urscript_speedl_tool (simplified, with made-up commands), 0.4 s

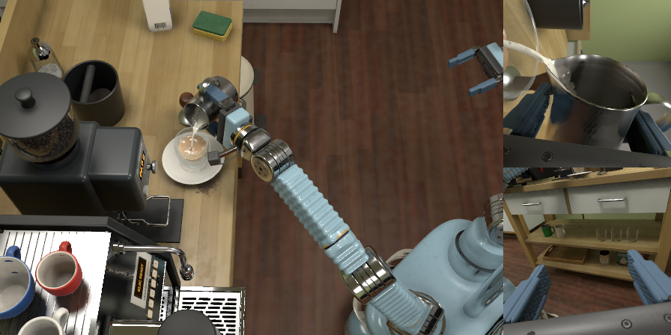R 553 1269 1048, -92 19 -35, -37 -5 93, 94. L -126 1090 832, -69 2 72, 13 -98 16, 86. Camera 2121, -1 86 52, 100 2 0

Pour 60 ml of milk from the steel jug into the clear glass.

right: speedl(in_tool([0.000, 0.000, 0.000, 0.00, 0.00, 0.00]), a=5)
right: rq_move(0)
left: speedl(in_tool([-0.024, 0.001, 0.006, 0.14, -0.02, 0.53]), a=5)
left: rq_move(92)
